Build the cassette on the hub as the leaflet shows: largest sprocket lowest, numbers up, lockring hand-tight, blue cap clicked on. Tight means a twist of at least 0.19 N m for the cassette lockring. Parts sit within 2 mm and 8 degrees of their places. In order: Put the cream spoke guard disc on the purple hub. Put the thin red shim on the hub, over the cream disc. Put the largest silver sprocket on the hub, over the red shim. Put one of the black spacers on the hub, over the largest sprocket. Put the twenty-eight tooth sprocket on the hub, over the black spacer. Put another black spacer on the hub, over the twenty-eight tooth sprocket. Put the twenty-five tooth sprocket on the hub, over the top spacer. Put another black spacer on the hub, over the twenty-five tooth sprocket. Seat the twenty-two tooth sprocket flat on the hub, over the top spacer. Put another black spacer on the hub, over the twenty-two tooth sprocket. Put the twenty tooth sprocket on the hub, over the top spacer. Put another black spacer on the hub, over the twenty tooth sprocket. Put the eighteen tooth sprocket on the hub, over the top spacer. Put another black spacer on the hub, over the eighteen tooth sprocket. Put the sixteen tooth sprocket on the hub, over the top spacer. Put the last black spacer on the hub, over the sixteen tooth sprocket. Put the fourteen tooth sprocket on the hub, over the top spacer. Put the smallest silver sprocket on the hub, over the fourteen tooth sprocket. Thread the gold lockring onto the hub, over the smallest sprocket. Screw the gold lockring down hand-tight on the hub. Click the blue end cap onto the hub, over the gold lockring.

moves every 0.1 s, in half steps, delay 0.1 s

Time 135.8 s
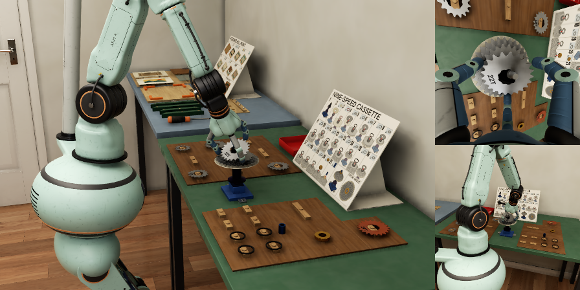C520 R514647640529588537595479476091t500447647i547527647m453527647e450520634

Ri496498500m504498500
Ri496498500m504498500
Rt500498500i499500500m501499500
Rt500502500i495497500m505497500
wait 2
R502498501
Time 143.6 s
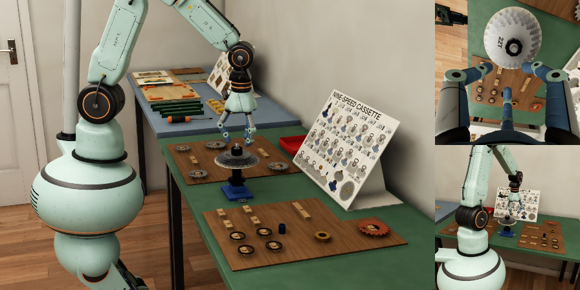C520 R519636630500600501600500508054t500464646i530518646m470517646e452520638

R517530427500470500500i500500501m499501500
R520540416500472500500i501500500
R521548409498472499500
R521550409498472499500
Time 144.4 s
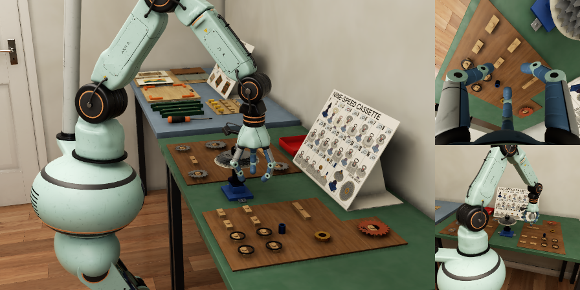C520 R527654594500600501587500549054t500465646i530517646m470518646e472533620

R519550411498474499500
R519554418498476499500
R516556434498478499500
R511552460
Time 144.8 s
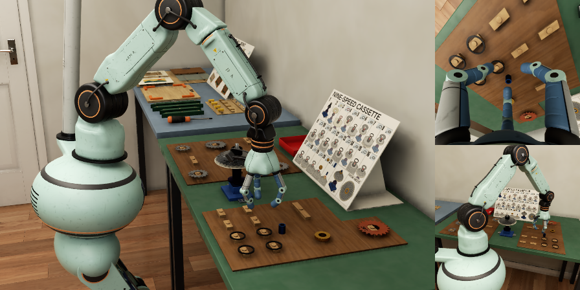C520 R531665576500600501576500565054t500465646i530517646m470518646e480544609

R504540482498496499500
R501522496
hold
hold
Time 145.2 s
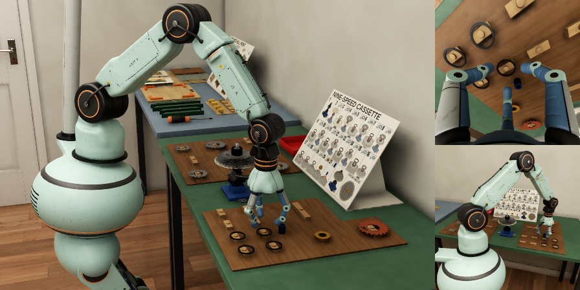C520 R532672572500600500573500568054t500465646i530517646m470518646e482548606

hold
R500516497500496500500
R499530494500492500500
R500534497500494500500
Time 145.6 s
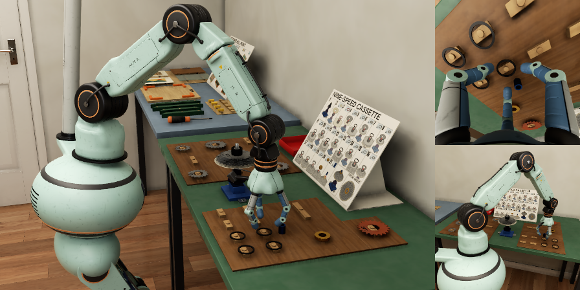C520 R532675572500600500572500570054t500465646i530517646m470518646e484550606

R500532500
R500520500
hold
hold
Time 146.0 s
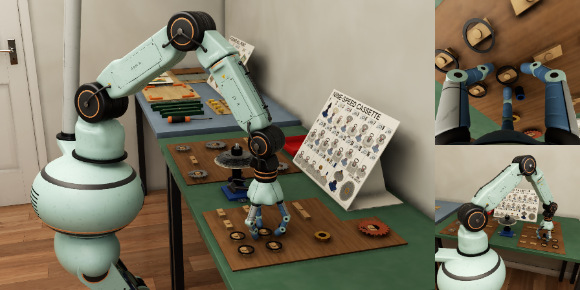C520 R532680572500600500570500571054t500465646i530517646m470518646e485553605

Rt500505500i496498500m503498500
hold
Ri496498500m503498500
Rt500505500i496498500m503498500
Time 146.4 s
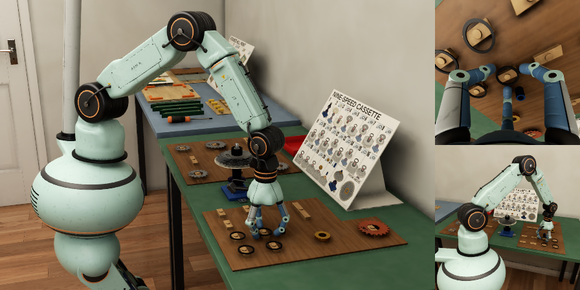C520 R532680572500600500571500571046t500469646i527515646m472516646e485553605

Rt500504500i496498500m503498500
Rt500504500i496498500m503498500
Rt500505500i496498500m503498500
Rt500502499i497499499
Rt500503499i496498498m504498499
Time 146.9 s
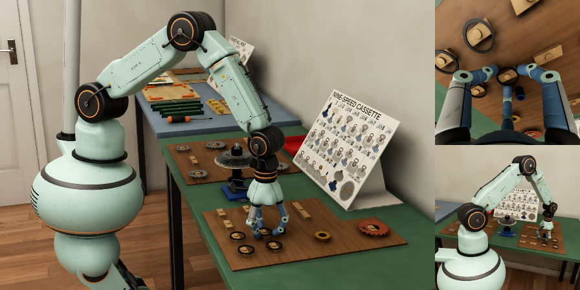C520 R532680572500600500571500571040t500474647i524514647m474515647e485553605

hold
Rt500502499
hold
hold
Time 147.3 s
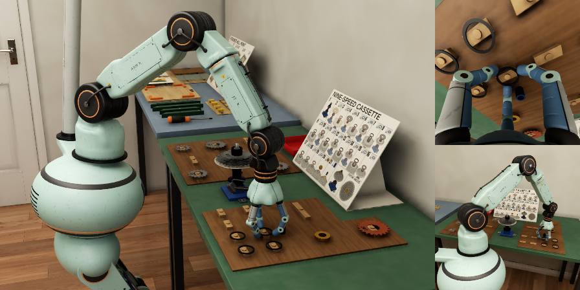C520 R532680572500600500571500571039t500473646i523514646m474515647e485553605

R500486500
R500468500500498500500
R499448504500496500500
R497434513500494500500
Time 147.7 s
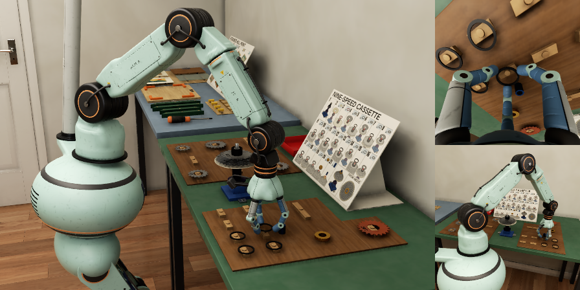C520 R532673572500600500570500572039t500473646i523514646m474515647e483549606

R491432541499492502500
R485438567499490502500
R481444585502488501500
R481448589502488501500
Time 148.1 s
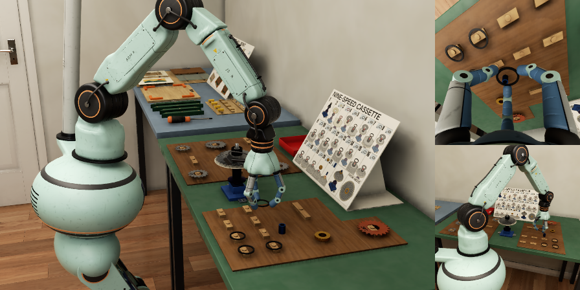C520 R529660585500600500564500577039t500473646i523514646m474515647e475537616

R481450589502488501500
R479450588502488501500
R479450588502488501500
R479450588502488501500
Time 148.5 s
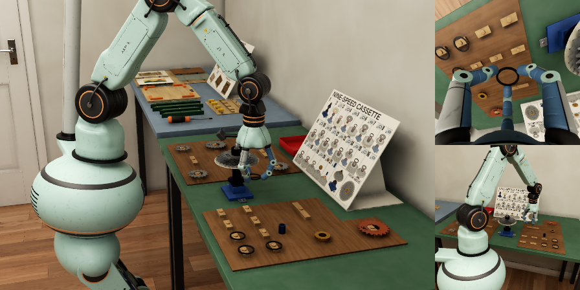C520 R525649604500600499557500582039t500473646i523514646m474515647e465528628

R481450589502490501500
R481450589500490500500
R478456589502488497500
R474464591503488492500
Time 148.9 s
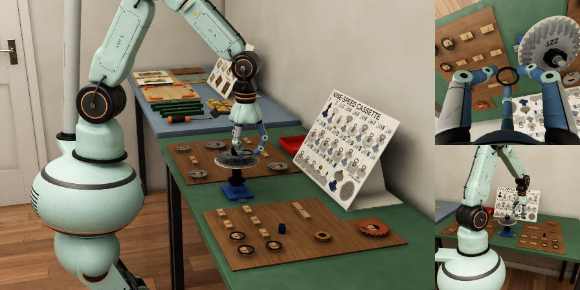C520 R520638624501600499550500587039t500473646i523514646m474515647e453521637

R471480589502488484500i498498499m504498498
R472496580502488478500
R478514557502492484500
R488528531502496491500
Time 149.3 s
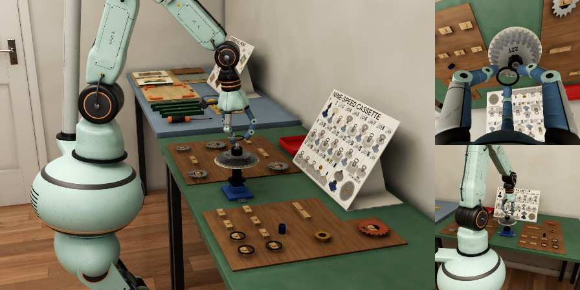C520 R515637640514599500542494590039t500473646i524513646m475515646e442517641

R497536513
R500534503
R500520500
hold
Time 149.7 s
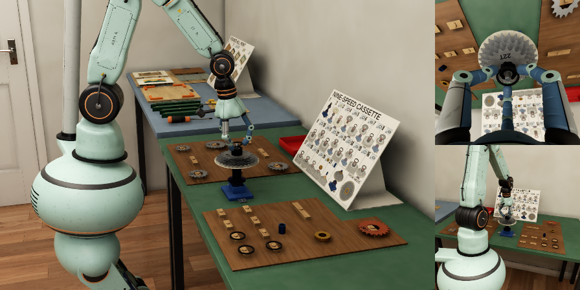C520 R515643642515599501542493591039t500473646i524513646m475515646e446518642

hold
R500506500501500498500
R500510500
R500508500501500498500
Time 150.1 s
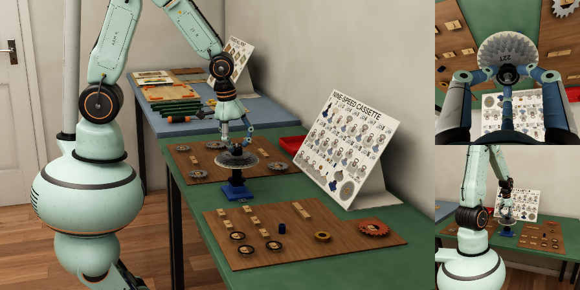C520 R514645642516599502542492591039t500473646i524513646m475515646e446519642

R502504501
R504502501i496499499
R506502499
R506502499
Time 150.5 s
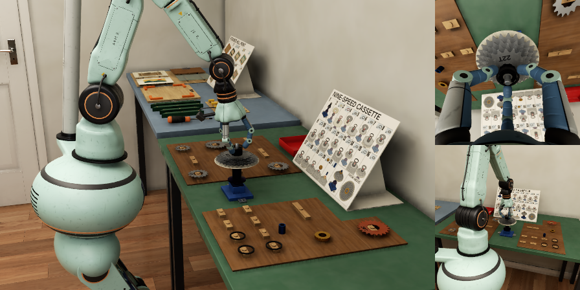C520 R515645642516599502541491591039t500473646i524513646m475515646e447519642

R504502501
R503500502499500507500
R504500501499500514500
R504502501498500522500
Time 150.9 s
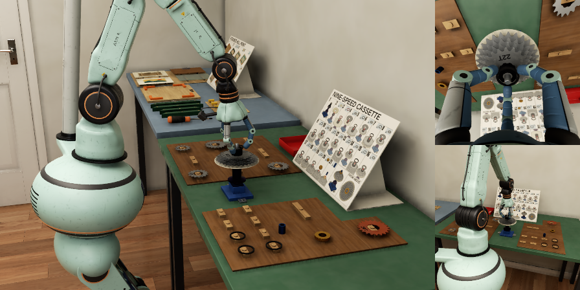C520 R516645642511599502542494591040t500473646i524514646m475514646e450520642

R503502500498500522500
R501502498497500513500
R500500500499500504500
hold
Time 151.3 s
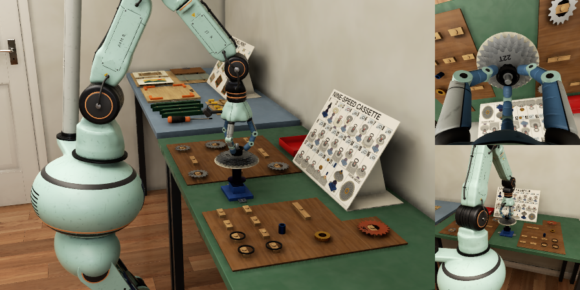C520 R516646642501600500542500591039t500473646i524514646m475514646e454522642

R500500500
R500502500
R500508500
R500512500
R500514500
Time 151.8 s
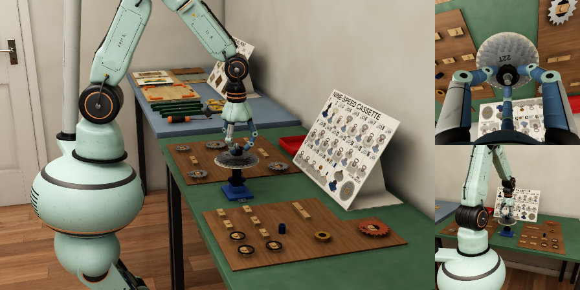C520 R516647642501600500542499591039t500473646i524514646m475514646e455522642

R500514500i498499500m502498500
Rt500501500i499500500m501499500
R500502500t500499500i501501500m499501500
Rt500496500i503502500m497502500
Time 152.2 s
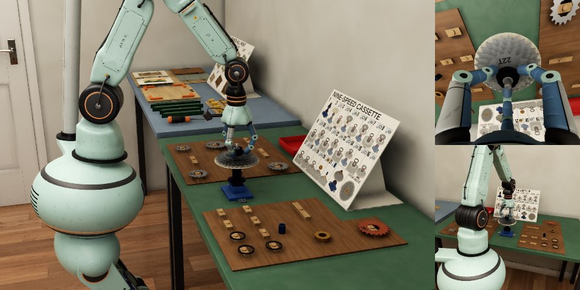C520 R516649642501600500542499591040t500473646i524514646m475514646e456523642

Rt500495500i504502500m496502500
Ri504502500m497502500
Rt500497500m497502500
Rt500497500i503502500
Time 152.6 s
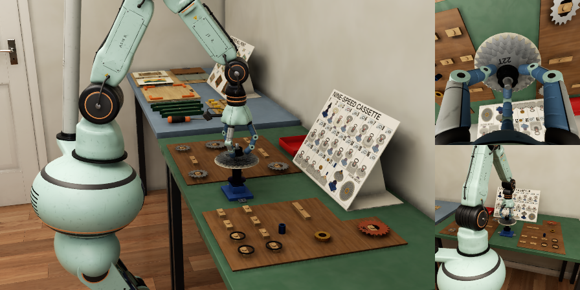C520 R516649642501600500542499591047t500469646i527516646m472516646e456523642

hold
Rt500498501i502501501
R500502500i502501501m498501500
hold
hold
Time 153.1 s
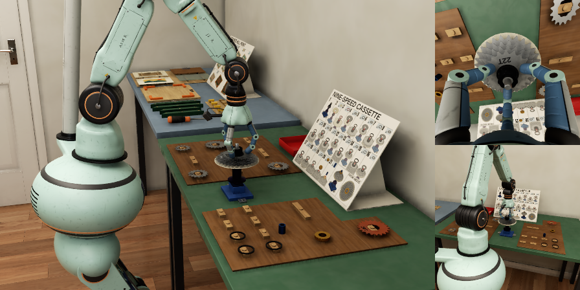C520 R516649642501600500542499591051t500467646i529517646m470517645e456523642

hold
hold
R500486500t500491501i508504501m494504501
R502466501499500502500t500476500i521512500m481511501
R498444509t500476500i520512500
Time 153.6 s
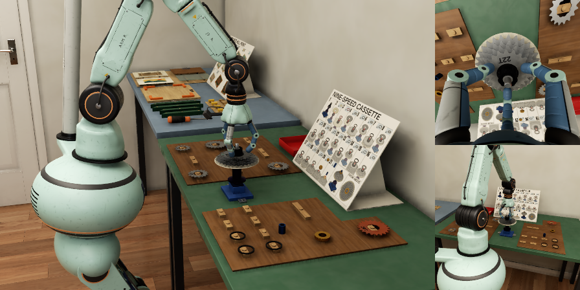C520 R516645642500600500542500591066t500459647i535520647m464521646e454522642

R497432523500502500500t500485499i513508499m487507500
R492452555500510500500
R487486587500516503500i501500500
R485512600500512503500
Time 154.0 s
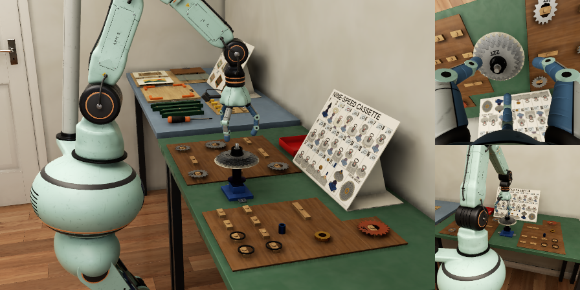C520 R514636654500600500548500588096t500444646i548528646m452528646e447519645

R485524600500506500500
R482530600500504500500
R483532599503504500500
R484534597
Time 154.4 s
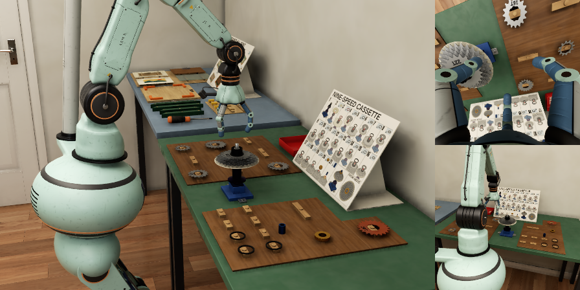C520 R511642675500600499552501586096t500444646i549528647m451528646e451521652

R484534597502502501500
R484536597502502501500
R484536597503502500500
R484536597503502500500
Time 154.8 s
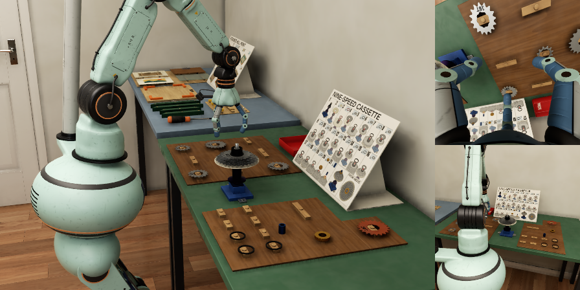C520 R508648694500600499553501585096t500444646i549528647m451528646e455525659

R484536597501504498500
R485536600
R484534597502502501500
R484534597502502501500
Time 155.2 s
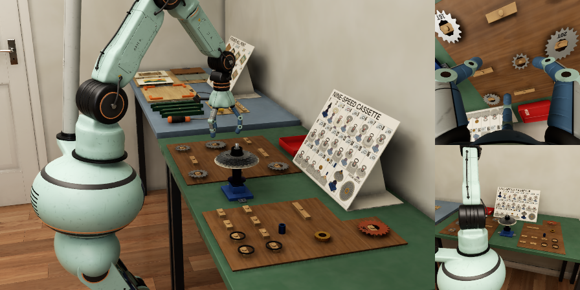C520 R504656716500600499555501584096t500444646i549528647m451528646e459532671

R484534597503502500500
R483534596503502500500
R484536594503504500500
R487540587
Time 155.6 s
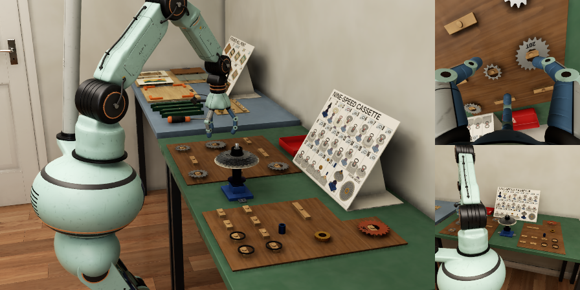C520 R501664739500600500557500582096t500444646i549528647m451528646e462544688

R489546573500502500500
R492544545
R497538520
R499522504
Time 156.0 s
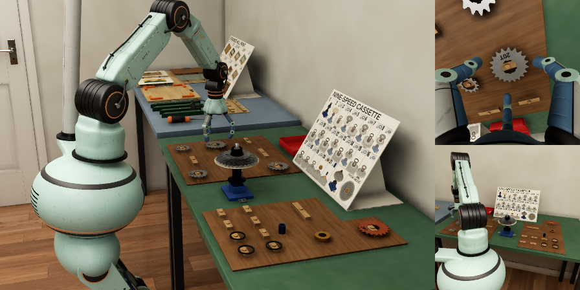C520 R499673750500600499558501582096t500444646i549528647m451528646e463553697

hold
hold
hold
R500512500
